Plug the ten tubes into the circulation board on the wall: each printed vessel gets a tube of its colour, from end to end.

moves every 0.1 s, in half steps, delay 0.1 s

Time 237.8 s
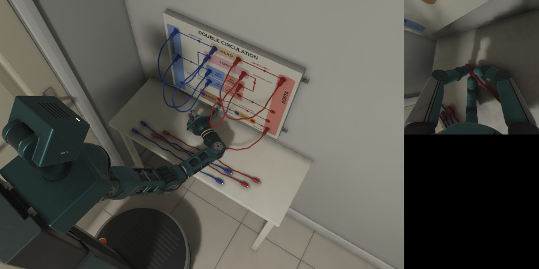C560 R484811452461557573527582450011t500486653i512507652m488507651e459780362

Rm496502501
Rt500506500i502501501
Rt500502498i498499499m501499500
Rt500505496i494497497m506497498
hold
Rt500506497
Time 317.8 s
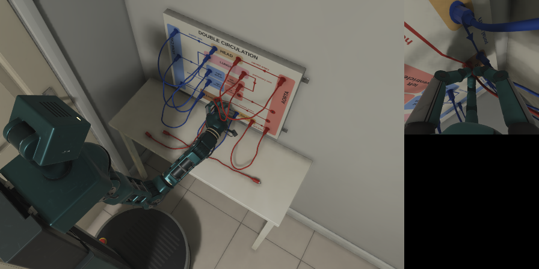C560 R511778448503525597410543491005t500491651i510506652m490506652e444789351

R497500497
hold
Rt500503499i493496497m507496497
Ri493496496m507496496
Rt500504498
Rm507496496
R499500498t500499499i497498497m503498497
Rt500492501i504502500m496502500
Rt500487502i509505501m491505501
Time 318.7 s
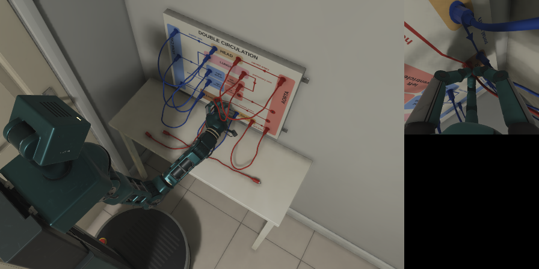C560 R511778448503525597410543492005t500490651i510506651m490506652e443789351

R499500498i509505501m491505501
R502498499
R503496495t500498500
R509490482
R512486470
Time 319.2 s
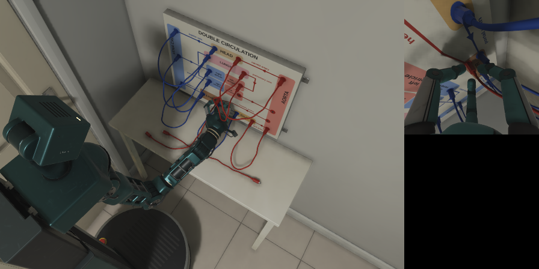C560 R511777447503525597410543491028t500478653i519511652m481511653e443789351

R509478451
R501474432
R490480415498498504500
R478492407500498513500t500497500i502501500m498501500
R461510408503498526500t500493500i506503500m494503500
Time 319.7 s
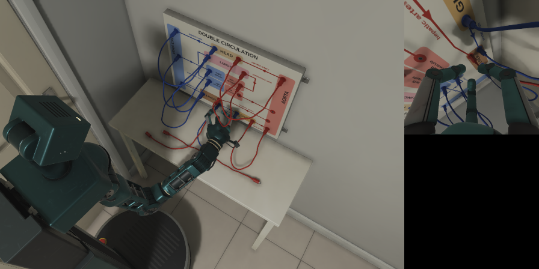C560 R511772429502526597409541491028t500478652i520511652m480511653e441791345

R446522415504496540500
R438520421506496552500t500496500
R438512427507496559500
R444502437508494561500
R450494448509494562500
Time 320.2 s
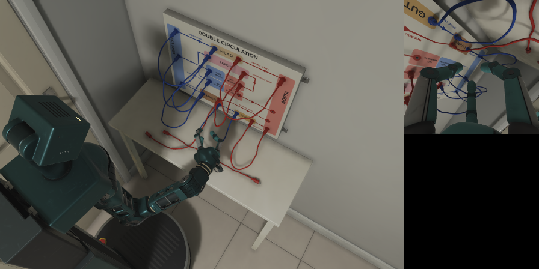C560 R495776406488518598401495489042t500471653i525514652m475515653e426794335

R454488460508496563500
R458488470508496563500
R464488478506496562500
R467486485506496562500
R472486491504496562500
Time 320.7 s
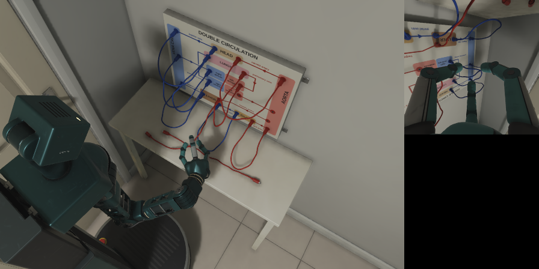C560 R485772398481503598416447485042t500471653i525515652m475515653e424794335

R475486495504498562500
R477488500504500562500
R478488505504500562500
R481488508504500562500
R484490508502500560500
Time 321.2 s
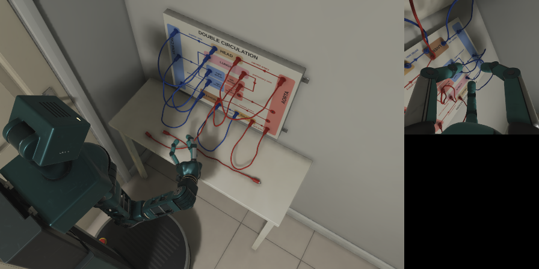C560 R478768398484487598464409482042t500471653i525515652m475515653e424794335

R484492513501500561500
R484494515501500561500
R487494519501502561500
R490496519498504561500
R490498519498504561500
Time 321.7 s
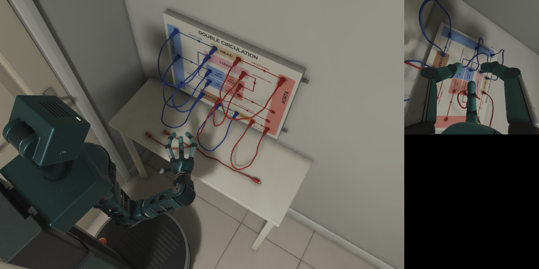C560 R474766403496480598518403481042t500471653i525515652m475515653e423794335

R488498520496504562500
R489500522495504561500
R488502520494504562500
R487504519492504560500
R485504517490504560500
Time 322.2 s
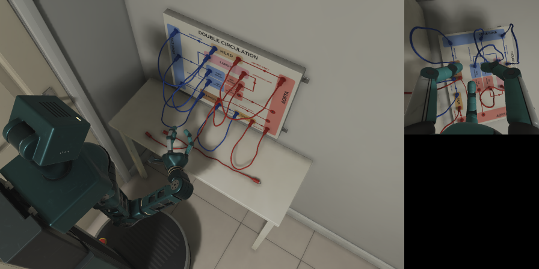C560 R471767408510487599567428484042t500471653i525515652m475515653e422794334

R483506514487502560500
R480508511484500559500
R478512510483500558500
R475514510480500558500
R472516507477500557500
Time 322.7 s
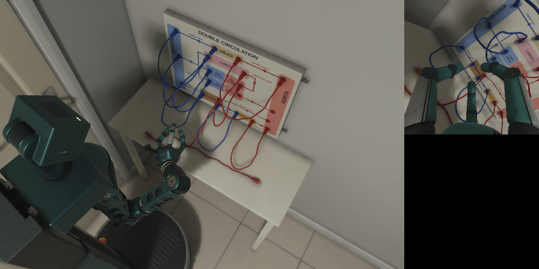C560 R466769411513506599594466490042t500471653i525515652m475515653e422794334

R472520507476498556500
R472524507476496556500
R474526509473496555500
R475528507470496555500
R476530509470496555500
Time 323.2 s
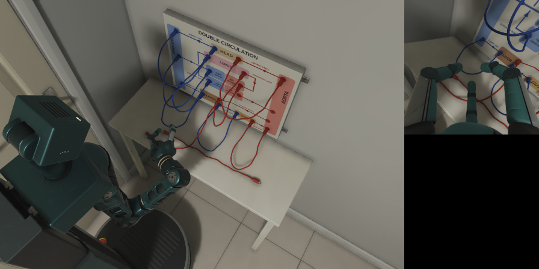C560 R458776413500533594599516494042t500471653i525515652m475515653e423794335

R478532510469496554500
R476534512470494552500
R477534513469494551500
R479536512466496551500
R480538514466496551500
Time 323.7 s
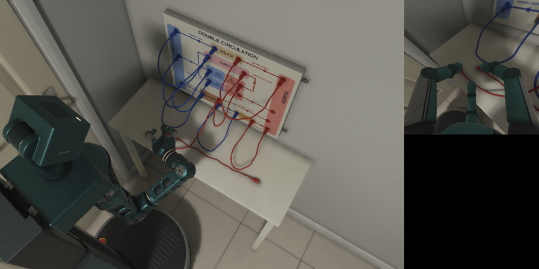C560 R451786416472555579577561485042t500471653i525515652m475515653e429793338

R480540516466494551500
R480540519465494549500
R481540521464496545500
R481544521469496538500
R481544521477496529500
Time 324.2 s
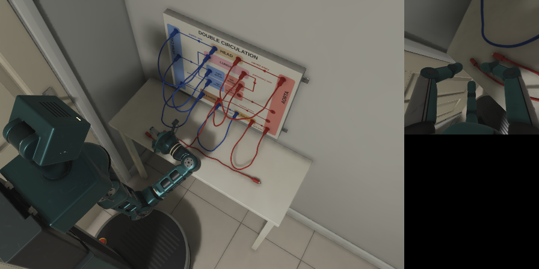C560 R445796420445558560549580467042t500471653i525515652m475515653e433793342

R481542518487498516500
R483536514497500503500
R491522508
R497508503
hold
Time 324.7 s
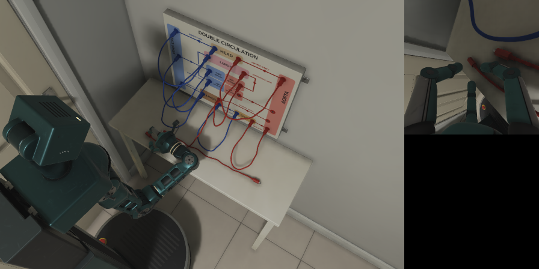C560 R441805424439557555542582461042t500471653i525515652m475515653e433793343

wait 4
R501498502
hold
hold
hold
R492506506t500506500i495497500m505497500
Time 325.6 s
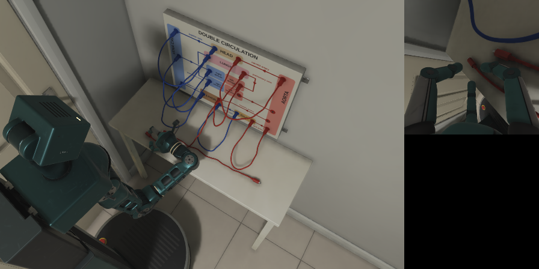C560 R441805424439557555542582461042t500471653i525515652m475515653e433793343

R484510513t500511500i491495500m509495500
R481512515499500498500t500503499i496498499m504497499
R483514514t500501500i499499500m502499500
R484514513t500503500i497498500m503498500
R488514510t500504499i496498499m504498499
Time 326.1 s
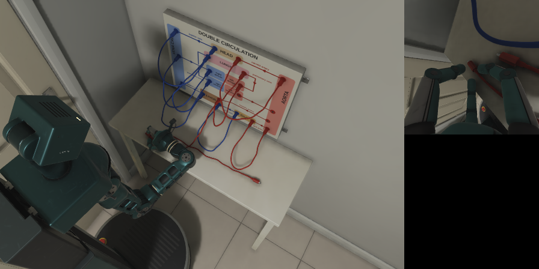C560 R437808427439558555543582461028t500477652i520511652m481511652e432793343

R491514508t500501500i499499500m502499500
R494512505t500501500i499499500m501499500
R497510505t500504499i495497498m505497498
R498510504t500504500i497498500m503498500
R498512501t500503501i498499501m503498501
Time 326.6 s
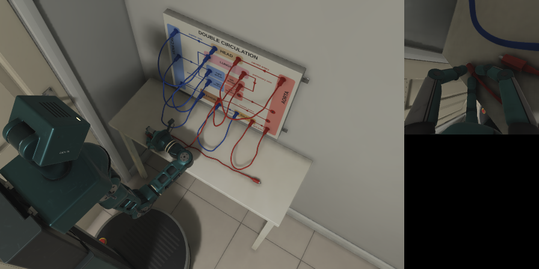C560 R435811429439558555543582461016t500483651i514508651m486508651e431793343

R500512500t500503501i499500502
Rt500504500i501501501m497502501
R498512501t500505500i503502501
Rt500505500
Rt500505500
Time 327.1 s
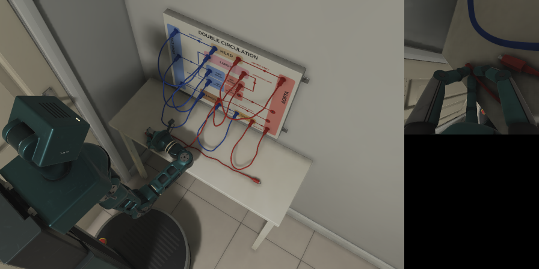C560 R435811429439557555543582462009t500489653i512507651m489507651e431793344

Rt500501499i500500501m500500501
Rt500504497i496498499m504498499
Ri496498498m504498498
Rt500506497i496498498m504498498
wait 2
R503490495
R511468488
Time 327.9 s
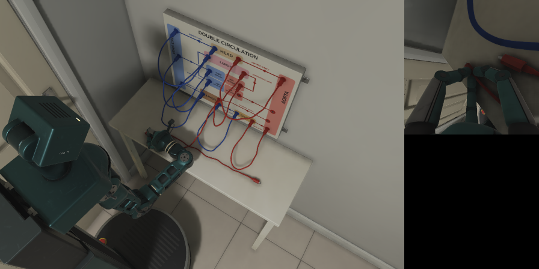C560 R435811429439557555543582462006t500490652i511506650m490506650e431793344

R528448474503502495500
R542444460507504484500
R546454455513508469500
R547468457517510458500
R547476459515512452500
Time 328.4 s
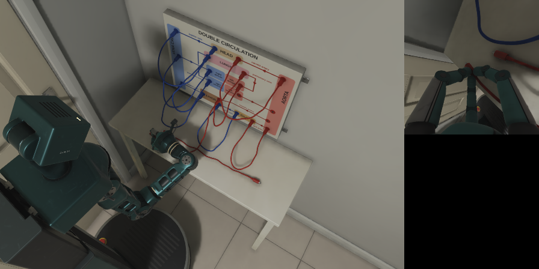C560 R444800421449562560551578464007t500490652i511506651m489506651e431793341

R549476462514512450500
R552478466511512450500
R556478467511512450500
R557476469508512450500
R557476469505512449500
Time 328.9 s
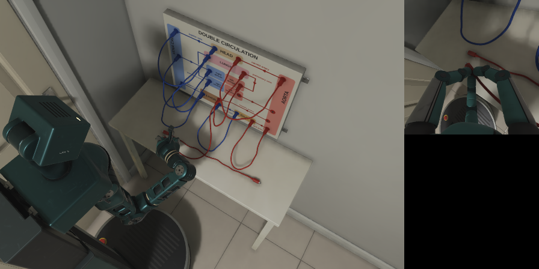C560 R459794411487568572578552465007t500490652i511506651m489506651e427794337

R560476469504512448500
R561478471504512448500
R563476472502514449500
R564476474500514449500
R568478473497514448500
